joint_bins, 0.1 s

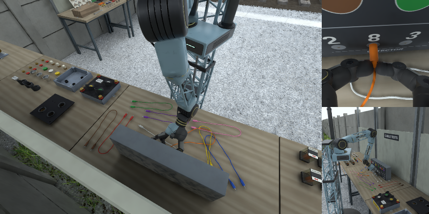R joints -30 74 14 120 33 -58 80, 541 336 53, 64 9 -76, 18 -98 4, 0, tips 0 -14 158, 30 119 162, 0 9 159, -30 116 165. Torso joints 821. Camera 778 549 855, -43 -46 -78, -71 71 -3

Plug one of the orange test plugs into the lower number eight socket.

128 128 128 127 128 128 128 0 128 128 128 128 126 129 128 128 128 128 126 129 128
